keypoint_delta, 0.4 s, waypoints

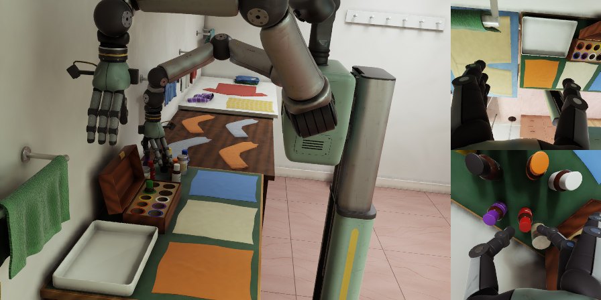R -232 634 1674, -1 100 -1, 64 0 -77, 37, tips 0 -28 145, 23 101 131, 0 27 147, -23 102 129. L -223 310 990, 0 100 0, 9 0 100, 126, tips 0 76 145, 23 -74 147, 0 -74 147, -23 -74 147. Base. Camera 733, 3 33 94, 100 -8 0

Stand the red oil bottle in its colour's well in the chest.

R500517499503501497497501504t500500500i500502498m500501499r500500500 L500500500 B500500500
